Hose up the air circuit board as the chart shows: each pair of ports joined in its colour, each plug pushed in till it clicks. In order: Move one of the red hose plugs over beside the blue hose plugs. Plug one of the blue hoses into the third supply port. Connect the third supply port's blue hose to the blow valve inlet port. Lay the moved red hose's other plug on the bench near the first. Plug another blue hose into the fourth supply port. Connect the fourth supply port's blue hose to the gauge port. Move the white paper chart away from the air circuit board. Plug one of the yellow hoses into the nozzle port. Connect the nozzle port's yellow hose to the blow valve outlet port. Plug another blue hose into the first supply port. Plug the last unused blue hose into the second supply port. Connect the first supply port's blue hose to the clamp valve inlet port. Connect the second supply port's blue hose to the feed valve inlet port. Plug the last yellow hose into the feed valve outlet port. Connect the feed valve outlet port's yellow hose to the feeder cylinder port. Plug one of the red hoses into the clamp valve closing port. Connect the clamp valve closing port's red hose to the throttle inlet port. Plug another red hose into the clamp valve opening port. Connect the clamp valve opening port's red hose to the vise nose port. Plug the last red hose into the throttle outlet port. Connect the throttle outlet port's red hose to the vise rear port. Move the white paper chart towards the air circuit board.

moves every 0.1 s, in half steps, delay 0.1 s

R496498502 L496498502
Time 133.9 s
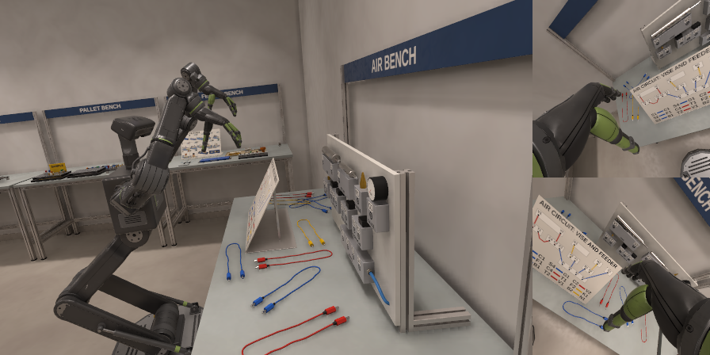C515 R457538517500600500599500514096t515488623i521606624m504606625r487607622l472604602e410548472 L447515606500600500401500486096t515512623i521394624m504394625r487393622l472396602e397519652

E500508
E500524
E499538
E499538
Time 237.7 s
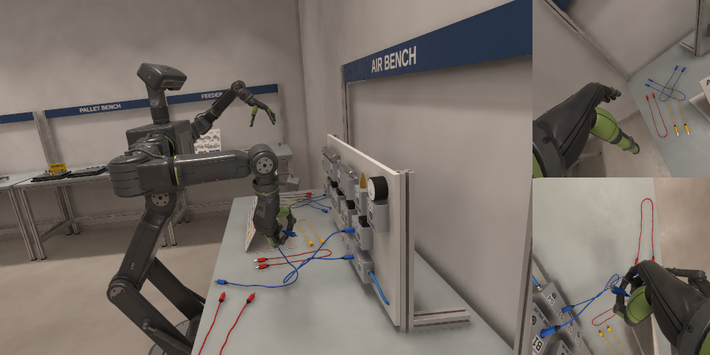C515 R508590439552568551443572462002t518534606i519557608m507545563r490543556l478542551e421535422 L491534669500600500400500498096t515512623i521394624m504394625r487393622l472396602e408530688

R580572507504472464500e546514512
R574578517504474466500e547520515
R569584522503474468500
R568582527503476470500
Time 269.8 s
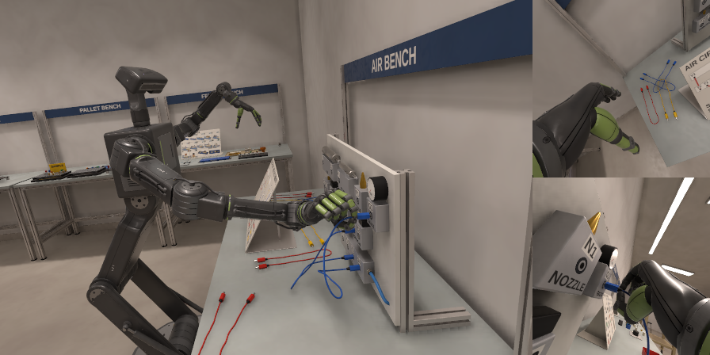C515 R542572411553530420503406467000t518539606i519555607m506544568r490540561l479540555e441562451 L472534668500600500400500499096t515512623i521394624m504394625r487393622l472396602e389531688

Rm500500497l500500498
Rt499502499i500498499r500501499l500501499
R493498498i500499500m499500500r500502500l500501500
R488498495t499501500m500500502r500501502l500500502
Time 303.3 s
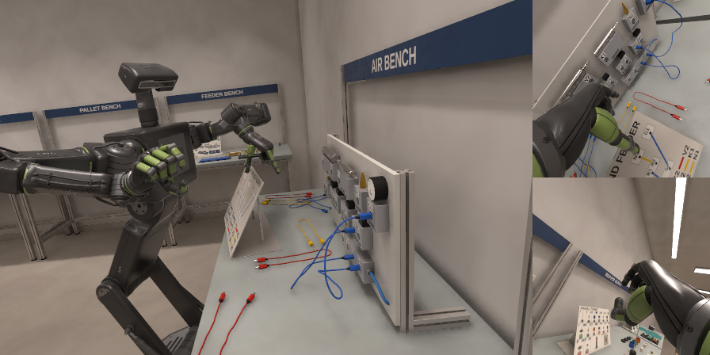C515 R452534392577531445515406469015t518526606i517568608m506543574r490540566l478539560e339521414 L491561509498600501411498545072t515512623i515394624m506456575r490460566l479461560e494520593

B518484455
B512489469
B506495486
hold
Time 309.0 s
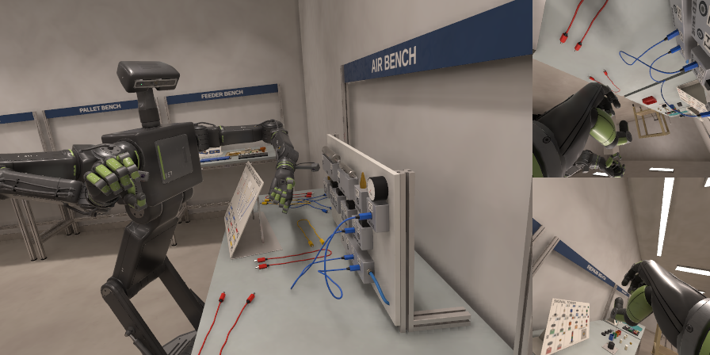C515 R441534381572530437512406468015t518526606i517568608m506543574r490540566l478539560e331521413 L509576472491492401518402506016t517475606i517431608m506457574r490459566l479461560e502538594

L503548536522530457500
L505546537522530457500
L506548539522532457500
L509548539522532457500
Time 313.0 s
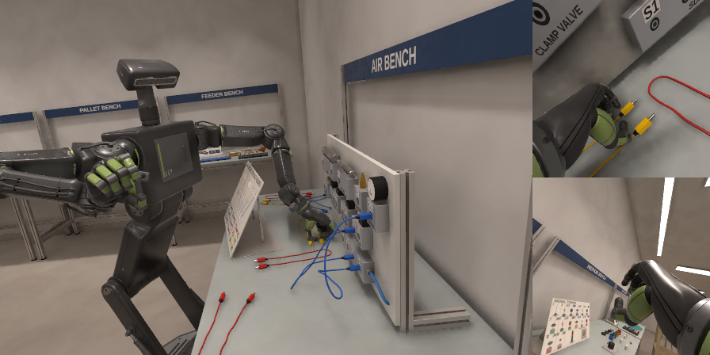C515 R441534381572531437512406468015t518526606i517568608m506543574r490540566l478539560e332520412 L539638522501600493401502513016t517475606i517431608m506457574r490459566l479461560e502544589

L501506479
L501512489
hold
L498512501
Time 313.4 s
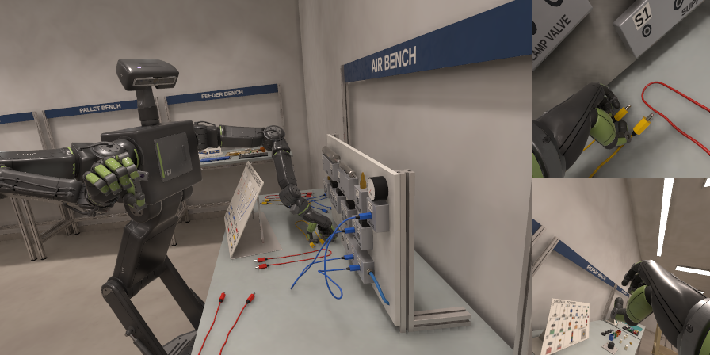C515 R441533381572530437512406468015t518526606i517568608m506543574r490540566l478539560e332520412 L539638518501600493401502513015t516474605i517432607m506457574r490459566l479461560e503545585

Lt502501502
Li500499501
Lt502497502i500504501
L498510501t502496501
L498508501
Li501504501
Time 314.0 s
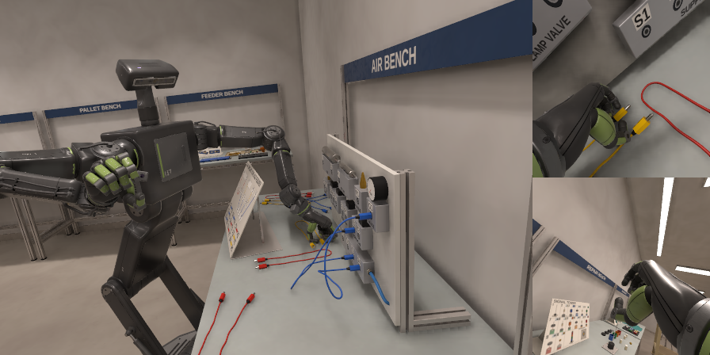C515 R441534381572530437512406468015t518526606i517568608m506543574r490540566l478539560e332520412 L539638518501600493401502513012t516473606i518435607m506457574r490459566l479461560e503545585

L500508503t502497501i501505501
hold
L498506504t501502500i500505500
L498502504i500505500
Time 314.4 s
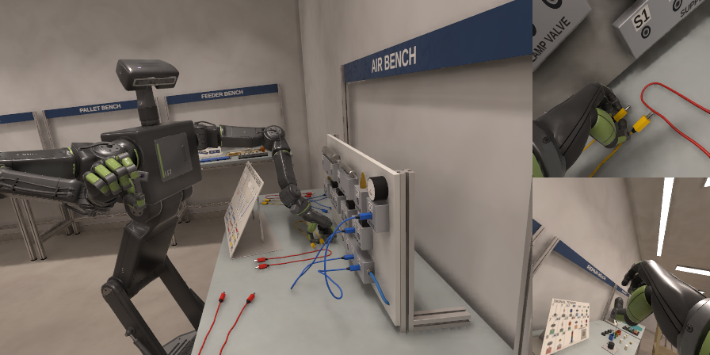C515 R441534381572530437512406468015t518526606i517568608m506543574r490540566l478539560e332520412 L539638518501600493401502513007t517471606i519440608m506457574r490459566l479461560e503545585

L498496504i500505500
L498486504i500505501
L498476504i501505500
L498468501i501505499
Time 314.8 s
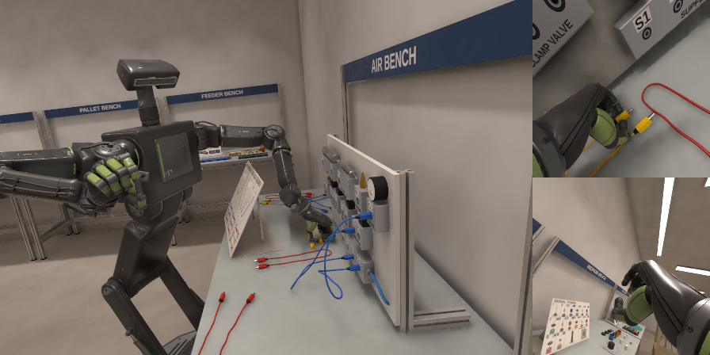C515 R441534381572531437512406468015t518526606i517568608m506543574r490540566l478539560e331520412 L539636518501600493401502513007t517473606i519446608m506457574r490459566l479461560e503544586

L498468501i501505499
L500480503i501505499
Li499500500
Lt501490497i501507495m500500499r500500499l500499499
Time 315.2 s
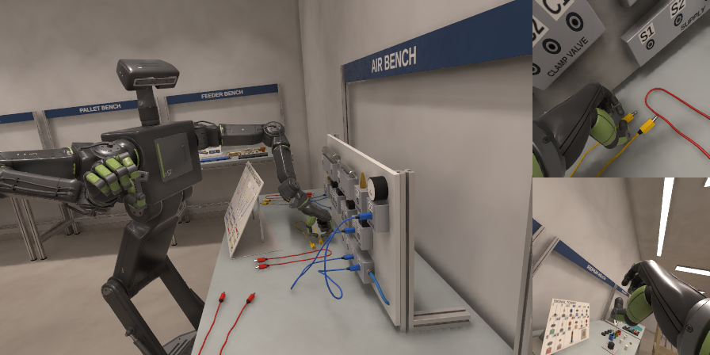C515 R441534381572530437512406468015t518526606i517568608m506543574r490540566l478539560e331520412 L539632518502600493401502513004t517473606i520451607m506457574r490459566l479461560e503541588

Lt500496500i499498500m500500501r500501500l501500500
Lt500496501m500500501
L498500501t500498502m500500501r500500501
L498512501t500497501
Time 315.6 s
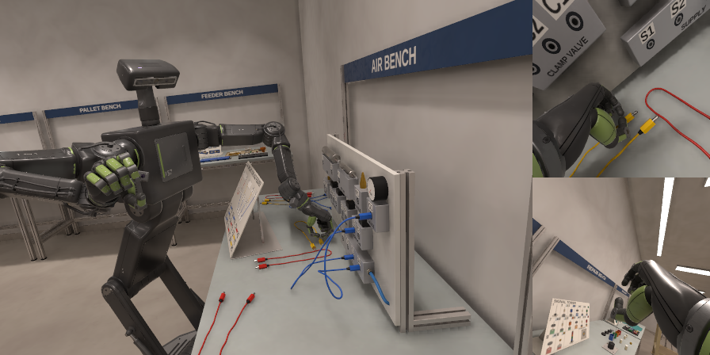C515 R441534381572530437512406468015t518526606i517568608m506543574r490540566l478539560e331520412 L539632518501600493401502513000t518467606i519450607m506457575r490460566l479461560e503541588

L498526501t500495500
L500532503t500494500
L500530503
L498528504
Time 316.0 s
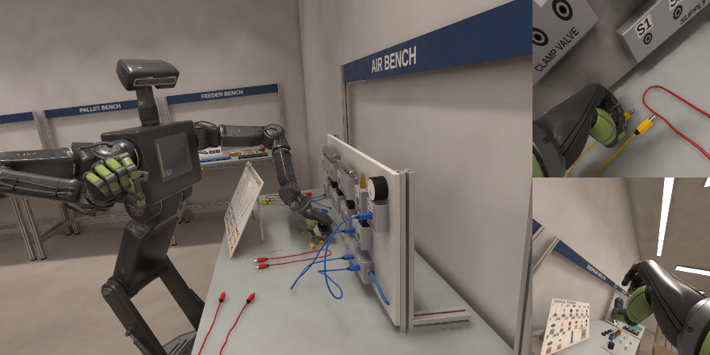C515 R441533381572530437512406468015t518526606i517568608m506543574r490540566l478539560e332520412 L539635518502600492401503513000t517461604i519449606m506457575r490460566l479461560e503544586

L498528507
L499528506
hold
L499530506503500503500t500508503i498488502
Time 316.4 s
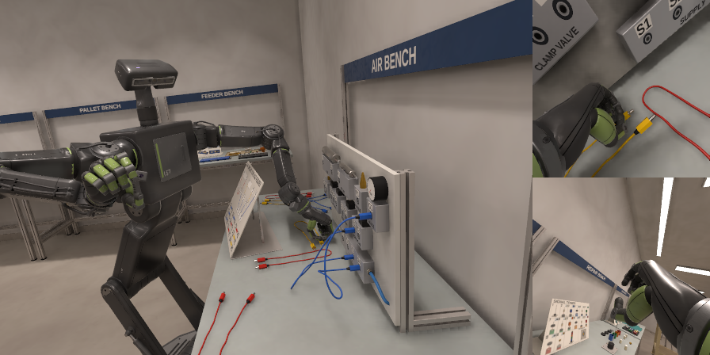C515 R440533381572530437512406468015t518526606i517568608m506543574r490540566l478539560e332520412 L539636518502600492401503513000t517461604i519449606m506457575r490460566l479461560e503544586

L499542508504500505500t500515503i497480502
L499550508504498505500t500516503i497477502
L498536510t501518507i499490500
L496518511t501518511i500501500
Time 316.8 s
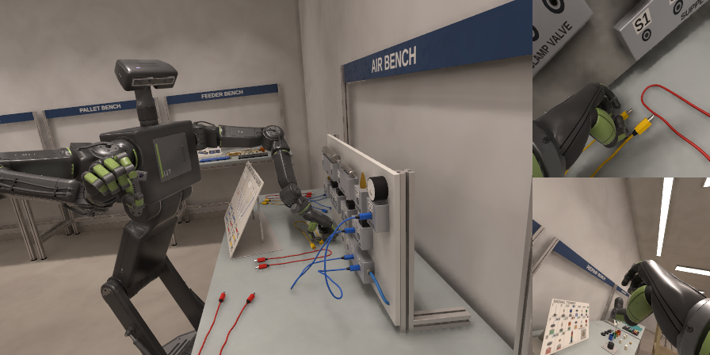C515 R440533381572530437512406468015t518526606i517568608m506543574r490540566l478539560e332520412 L539637517501600493401502512011t517468599i517428607m506457575r490460566l479461560e503545585

L499500511503500503500t501517509e501488504
L498488510t500515507e501482507
L501480502t500500502e501484504
L499484498t499492499
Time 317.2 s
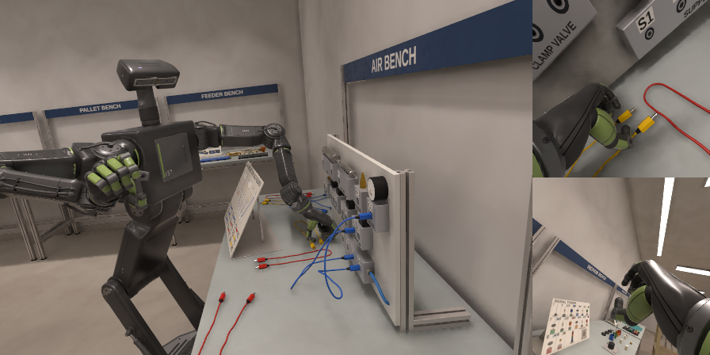C515 R442533381572530437512406468015t518526606i517568608m506543574r490540566l478539560e332520412 L540635519499600494401500512025t518484609i517432608m506457575r490460566l479461560e503542586

Lt499490498
hold
L499496506t500501499
L498488523499500498500t500500499i500499500
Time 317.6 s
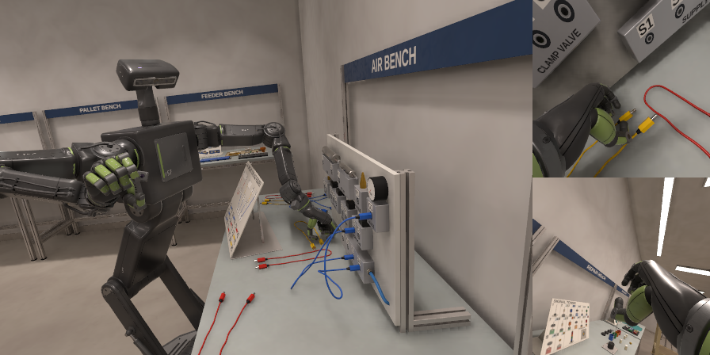C515 R441534381572530437512406468015t518526606i517568608m506543574r490540566l478539560e331520412 L539634519500600494401500512015t517475607i517432608m506457575r490460566l479461560e503542586

L493480536497500497500
L492484532
L495492517
hold
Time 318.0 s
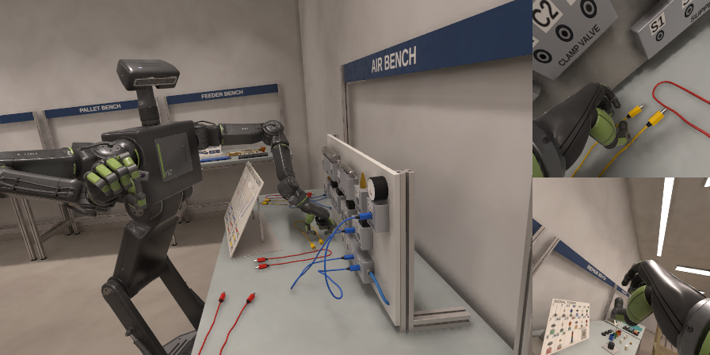C515 R441533381572530437512406468015t518526606i517568608m506543574r490540566l478539560e331520412 L538632524501600493401502512016t517475606i517431608m506457575r490460566l479461560e502540592

L500498503
hold
hold
hold
L500514503499502498500i500501499
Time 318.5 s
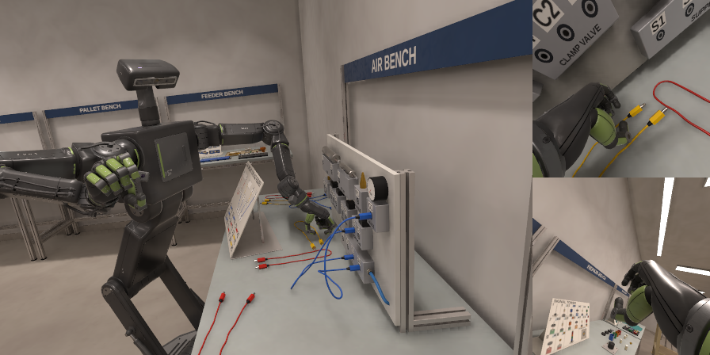C515 R441534381572531437512406468015t518526606i517568608m506543574r490540566l478539560e331520412 L538632524501600493401502512016t517475606i517431608m506457575r490460566l479461560e502540593

L500528503t500499500i500501500
L499530498499502498500
L498522491
L499510480499500498500
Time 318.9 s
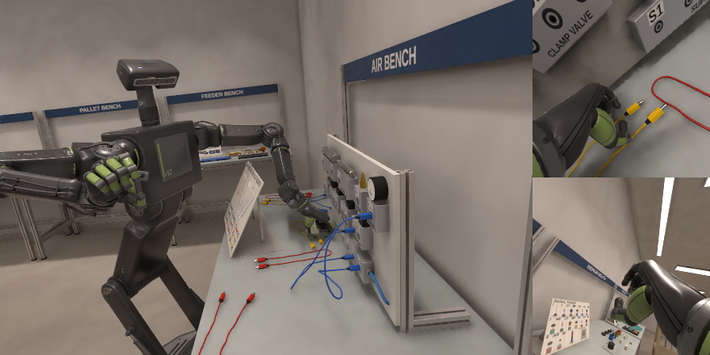C515 R441534381572531437512406468015t518526606i517568608m506543574r490540566l478539560e332520412 L539637524502600493401503514015t517474606i517432608m506457575r490460566l479461560e502544591

L499504473
L500506477
L498510488
L497510497t501500501
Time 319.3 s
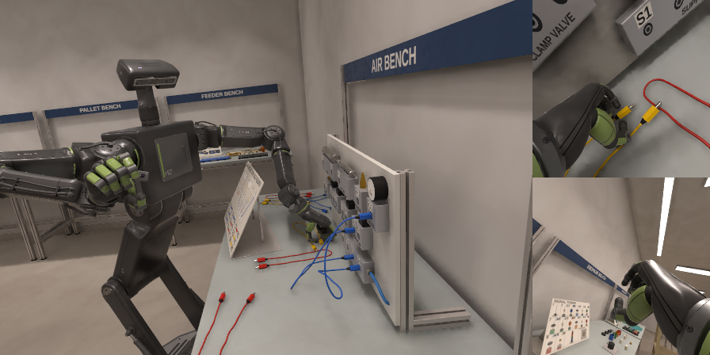C515 R441534381572530437512406468015t518526606i517568608m506543574r490540566l478539560e332520412 L539638519502600492401503513015t516474606i517432608m506457575r490460566l479461560e503546587

Lt502500501i500499500
hold
Lt503501501
Lt503496502i500504501
L498508501t502496501
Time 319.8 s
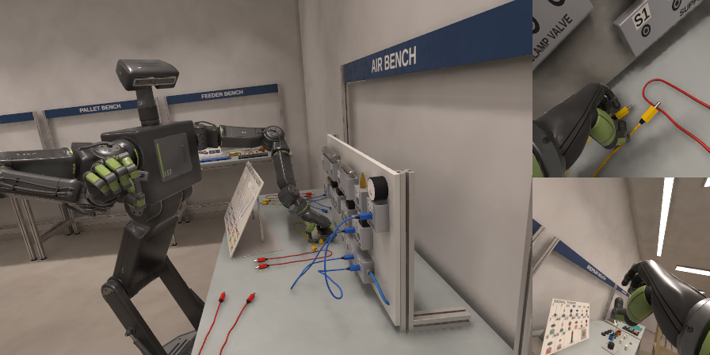C515 R441533381572530437512406468015t518526606i517568608m506543574r490540566l478539560e332520412 L538638519502600492401503513014t515474605i517432607m506457575r490460566l479461560e503546587

L498506501i500504501
Li501505500
Lt502497500i501505500
L500506503i501505500
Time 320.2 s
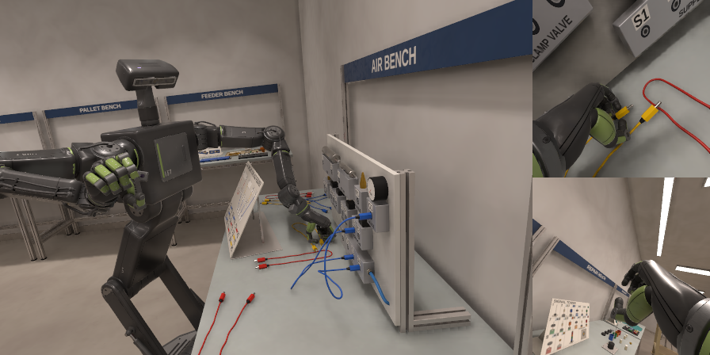C515 R441534381572530437512406468015t518526606i517568608m506543574r490540566l478539560e332520412 L538638518502600492401503513009t516471606i518437608m506457575r490460566l479461560e503546586

Lt501502500i500505500
L500500503i500505500
L498494504i500505500
L498484504i501505500
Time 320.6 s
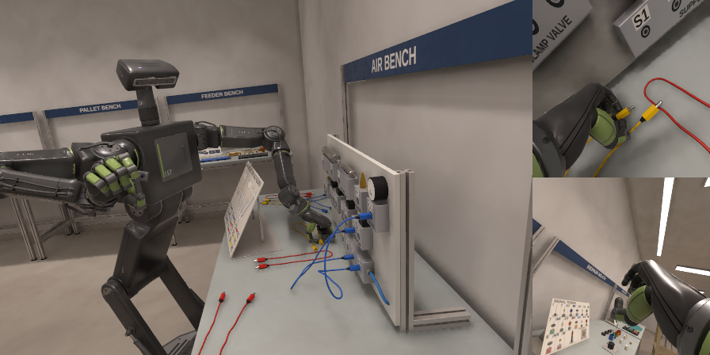C515 R441534381572531437512406468015t518526606i517568608m506543574r490540566l478539560e332520412 L539638518502600492401503513007t517472606i518443608m506457575r490460566l479461560e503545587

L500474503i500501499
L498468501t501490497i501507495m500500498r500500498l500499498
L498470504t502482493i503514490m500500497r500500497l500500497
L500480503t503477489i504519487m500500497
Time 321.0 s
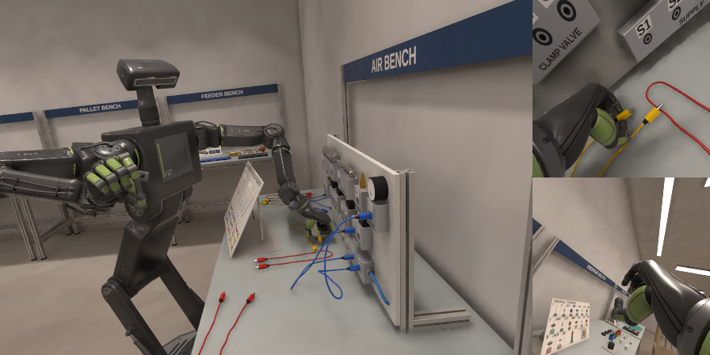C515 R441534381572530437512406468015t518526606i517568608m506543574r490540566l478539560e331520412 L538633518502600492401503513004t517470606i519446606m506457574r490460565l479461559e503542589

R500498503 Li504518487m500500497r500500497l500500497
Lt503479488i505521485m500500497r500500497
Lm500500497l501499498
L498496501t502482489i504520485m500500497r500500497l501499498
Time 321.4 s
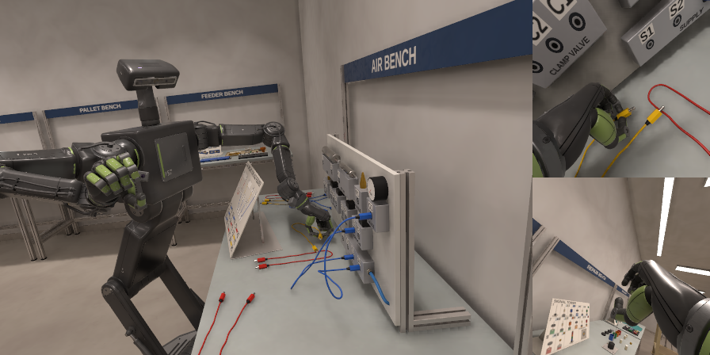C515 R441534381572530437512406468015t518526606i517568608m506543574r490540566l478539560e332520412 L539632518502600492401503513001t518467606i519445608m506457570r490460561l479461556e503541589

L494482502495492504500t502486491i504517488m500500497l500499498
L488466502490480510500t501489493i503515490m500500497r500500497l500500498
L479456499484468518500t501491494i503514491m500500497r500499497l500500498e499476514
L469454497479460525500t500492495i502512492m500500497l500499498e499476514
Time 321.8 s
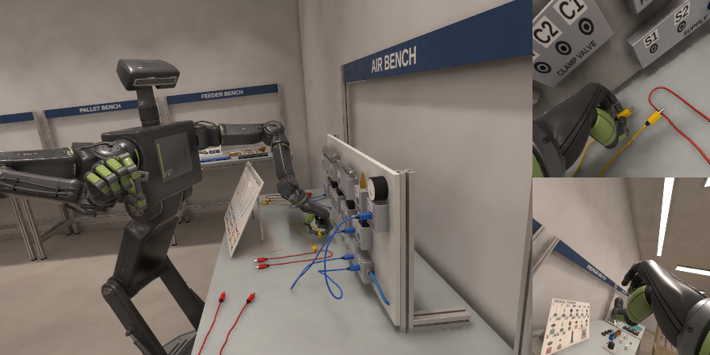C515 R441534381572530437512406468015t518526606i517568608m506543574r490540566l478539560e332520412 L537627518498599487400498504001t518466607i519445608m506457566r491460559l479460553e503539591

L463452489475456526500t500494496i502512493m500499498
L461452483473456524500i502511493m500499498r499499499
L465444472472456523500t501495496m500499499l500499499
L465440464471456521500i500510494m500499499r499499499
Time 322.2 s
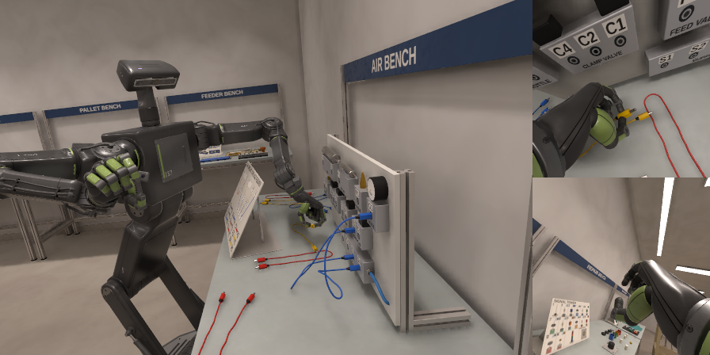C515 R441534381572530437512406468015t518526606i517568608m506543574r490540566l478539560e331521412 L528617514488593466406478475001t517467607i519445609m506456563r490459557l478459551e502536594

L469432453470456520500t501495497r500498499
L475428443470456517500t500496497
L479424432473456514500
L485424427476458512500
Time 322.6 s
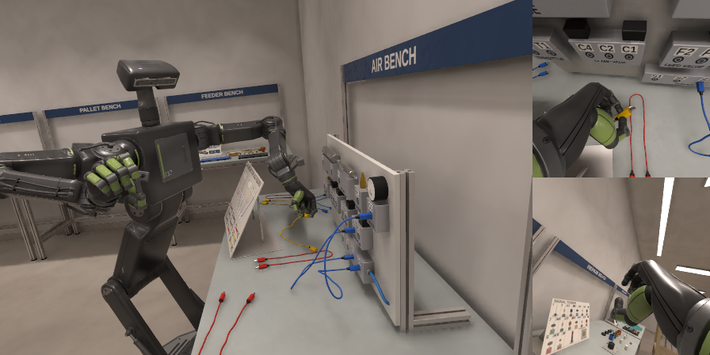C515 R441534381572530437512406468015t518526606i517568608m506543574r490540566l478539560e331521412 L523602502491581442422458453002t518467607i519445608m506455563r490457556l478458551e503534590

L491426422478460510500e510476436
L497430417479460509500
L502434413482462509500
L508440411483462508500
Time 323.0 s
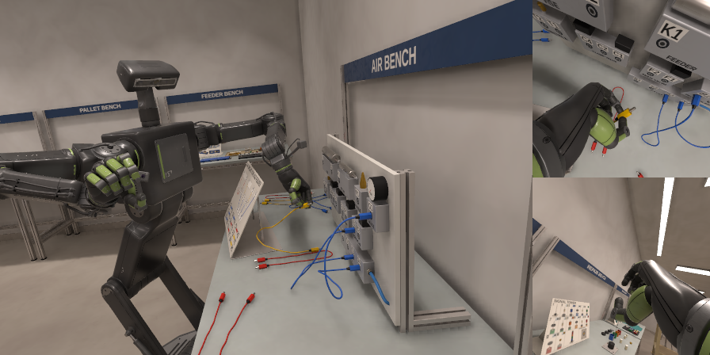C515 R441534381572531437512406468015t518526606i517568608m506543574r490540566l478539560e331521413 L521586484504570429443443441002t518467607i519445608m506455563r490457556l478458551e505529575

L515446408483462508500
L521452406483460508500
L524462403482458509500
L529472402481458508500
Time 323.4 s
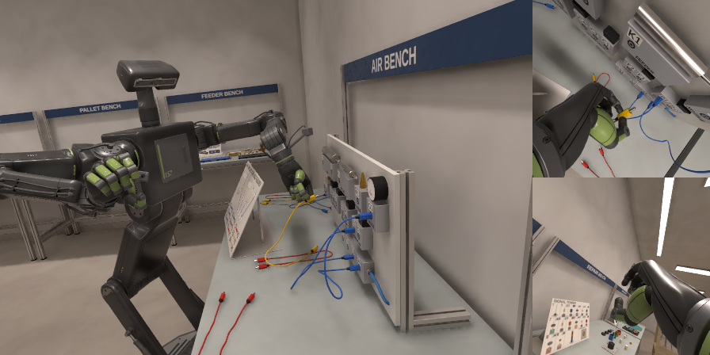C515 R441534381572531437512406468015t518526606i517568608m506543574r490540566l478539560e331521413 L526575463521562425466433435002t518467607i519445608m506455563r490457556l478458551e502528554

L537486403478458508500
L545496407477456506500
L543508426480462504500
L540512447482470499500
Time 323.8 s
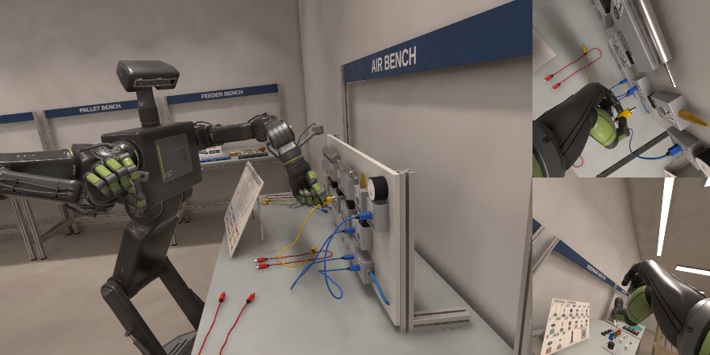C515 R441534381572531437512406468015t518526606i517568608m506543574r490540566l478539560e331521413 L535573442541553426491421439002t518467607i519445608m506455563r490457556l478458551e493531532

L534508472485478497500
L525506490490486498500
L516502500495492497500
L507500502
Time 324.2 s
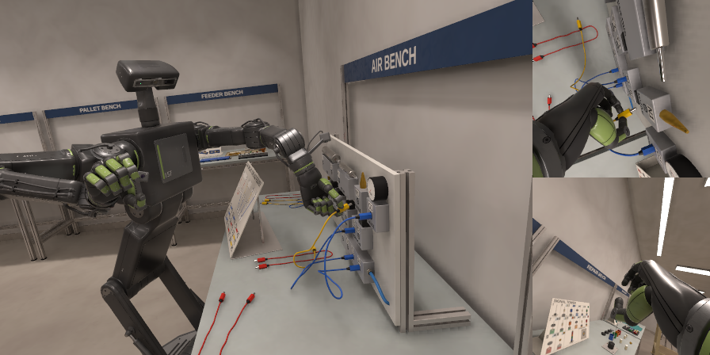C515 R441534381572531437512406468015t518526606i517568608m506543574r490540566l478539560e331521413 L542575436552547428500416445002t518467607i519445609m506455563r490457556l478458551e488533525

hold
hold
Lt499497497i502510493
hold
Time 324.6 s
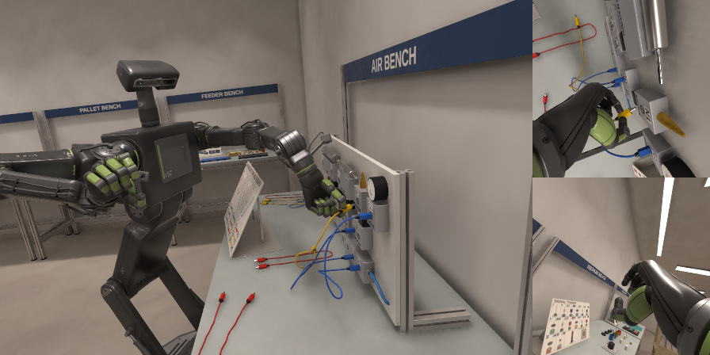C515 R441534381572530437512406468015t518526606i517568608m506543574r490540566l478539560e331521413 L542575436553546428499416446002t518467607i519445609m506455563r490457556l478458551e488533525

hold
hold
hold
L499496506
hold
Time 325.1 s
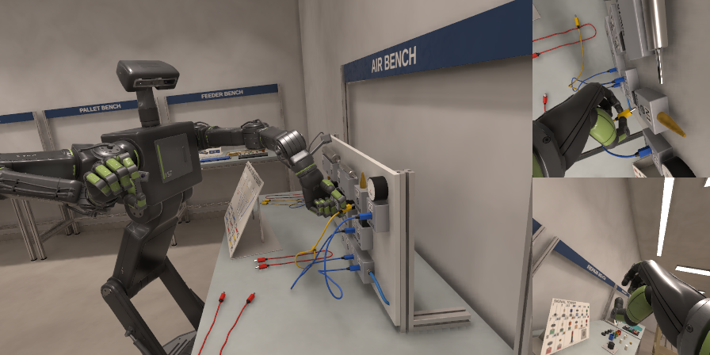C515 R441534381572530437512406468015t518526606i517568608m506543574r490540566l478539560e331521413 L542575436553546428499416446002t518467607i519445609m506455563r490457556l478458551e488533525

hold
hold
L503490500
L506486498
L504488499
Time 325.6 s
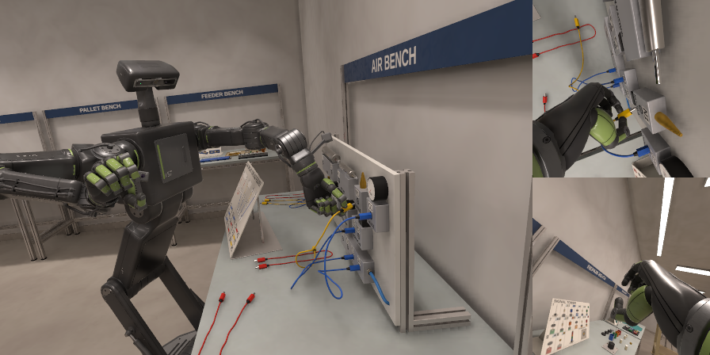C515 R441534381572530437512406468015t518526606i517568608m506543574r490540566l478539560e331521413 L543574436553546428499416446002t518467607i519445609m506455563r490457556l478458551e488532524

L504494502
L505496503
L505496503t498497498
L507496505
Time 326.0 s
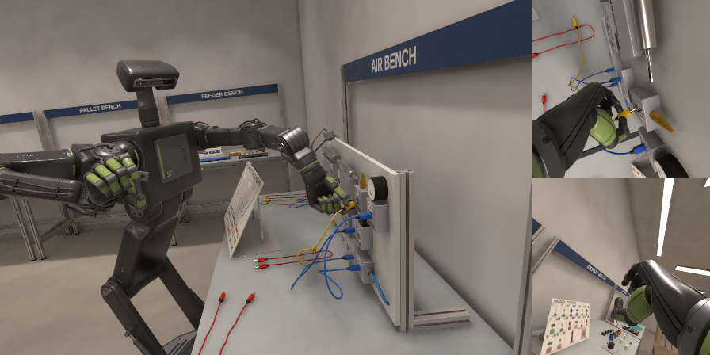C515 R441534381572530437512406468015t518526606i517568608m506543574r490540566l478539560e331521413 L545573435553546428499416446002t518467607i519445609m506455563r490457556l478458551e487532523

L507498505
L504496505
L502494506
L500494510
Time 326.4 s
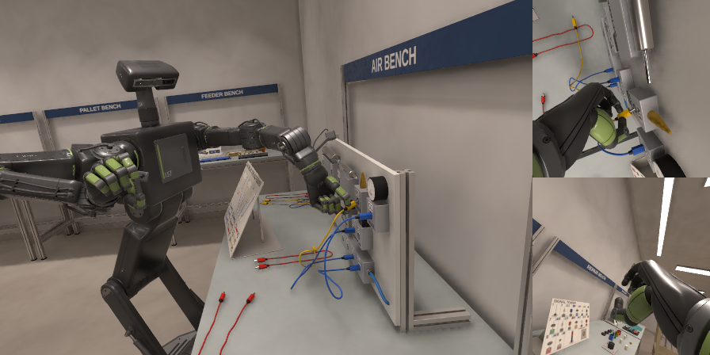C515 R441534381572530437512406468015t518526606i517568608m506543574r490540566l478539560e331521412 L545573435553546428499416446002t517467607i519445609m506455563r490457556l478458551e486532522

L500492513
L501492514
L503490516
L501490517
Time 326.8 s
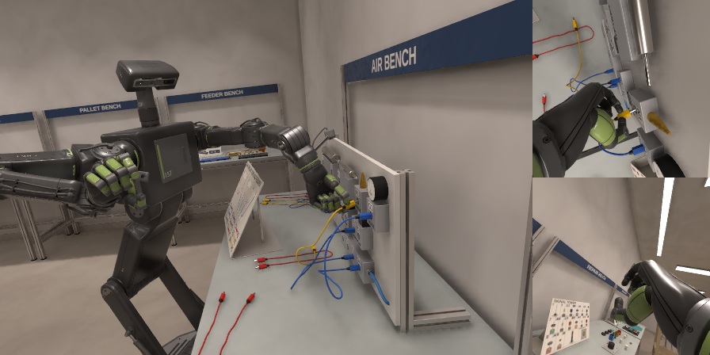C515 R441534381572530437512406468015t518526606i517568608m506543574r490540566l478539560e331521412 L545572437552546428499416446002t516467607i519445609m506455563r490457556l478458551e488532525

L503490516
L503492513
hold
hold
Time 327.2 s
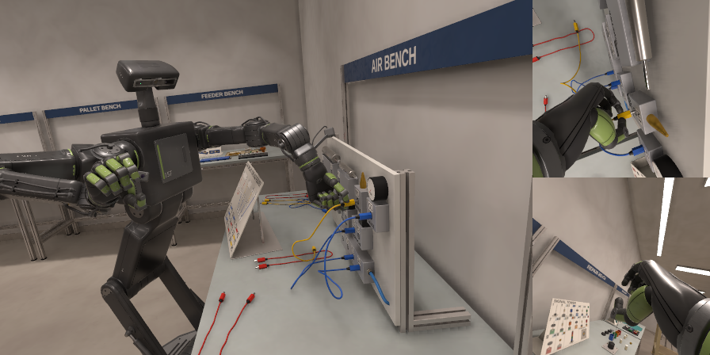C515 R441534381572531437512406468015t518526606i517568608m506543574r490540566l478539560e331521413 L545571438552546428499416446003t515467608i519445609m506455563r490457556l478458551e490531527

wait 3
Lt502490494i504516488m500500501r500501501l500501501
Lt503483489i505522482
L506494508t504480487i506523479r500500501
L511494507
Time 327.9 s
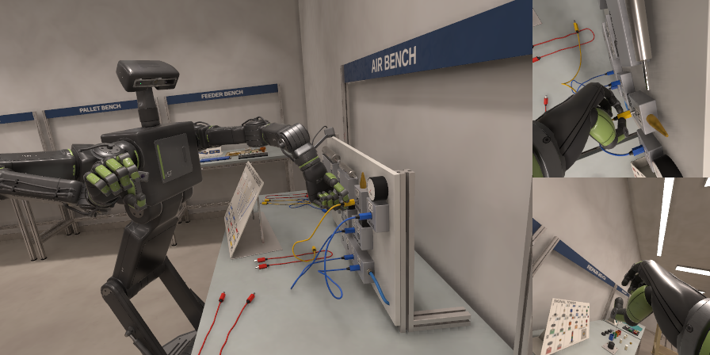C515 R441534381572531437512406468015t518526606i517568608m506543574r490540566l478539560e331521413 L545571438552546428499416446003t515467608i519445609m506455563r490458557l478459551e490531527

L513494507r500499499l501499500
L513494507m500500499
L516494507
L519494508
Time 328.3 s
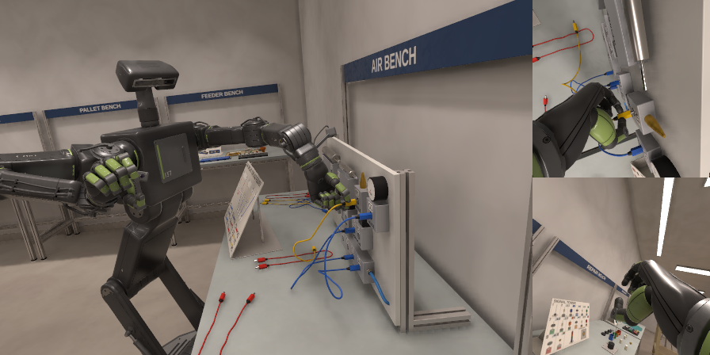C515 R441534381572530437512406468015t518526606i517568608m506543574r490540566l478539560e331521412 L546571438552546428499416446002t515467608i519445608m506455563r490457556l478458551e489531525

L519494508
hold
Li506523480l500500499
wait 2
L510494510
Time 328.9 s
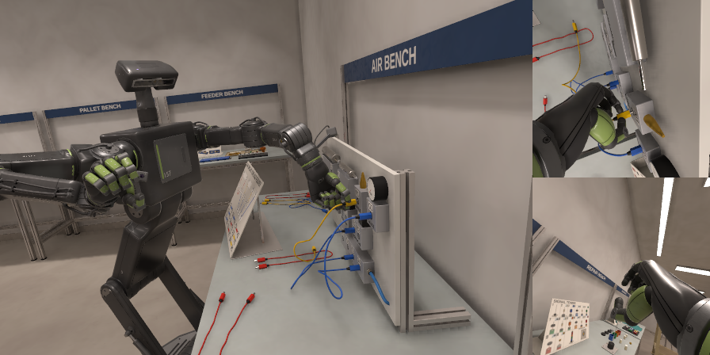C515 R441534381572530437512406468015t518526606i517568608m506543574r490540566l478539560e331521412 L546571438552546428499416446002t515467608i519445608m507455562r490457556l478458551e488532525

L504494512
L507494512
L510492512
L513492513
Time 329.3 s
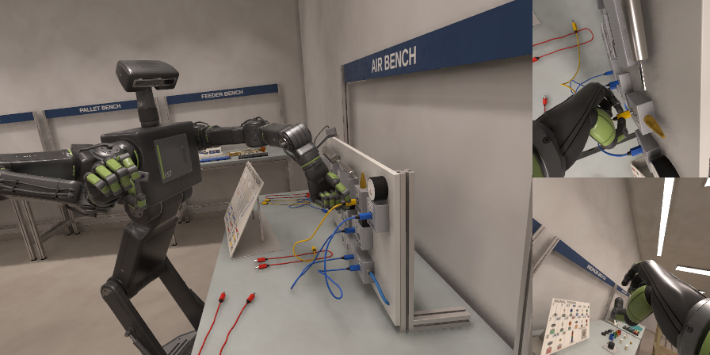C515 R442534381572531437512406468015t518526606i517568608m506543574r490540566l478539560e332521412 L546571438552546428499416446002t515467608i519445608m507455562r490457556l478458550e489531526

L517492512
L519492510
L520492512
hold
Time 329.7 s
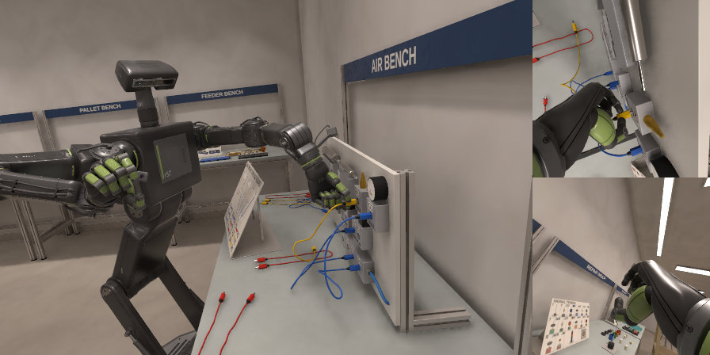C515 R441534381572530437512406468015t518526606i517568608m506543574r490540566l478539560e331521412 L546571438552546428499416446002t515467608i519445608m507455562r490457556l478458550e489531526

L519494510
hold
hold
L510494512
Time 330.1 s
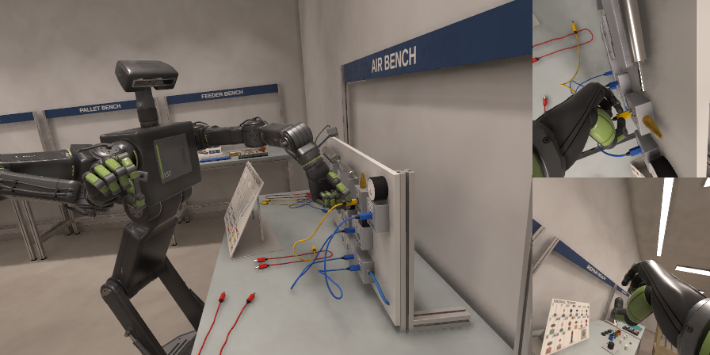C515 R441534381572530437512406468015t518526606i517568608m506543574r490540566l478539560e332521412 L547571438552546428499416446002t514467608i519444608m507455562r490457556l478458550e489532525

L504494512
L506494511
L509494511t507480487i506523481
L512494511
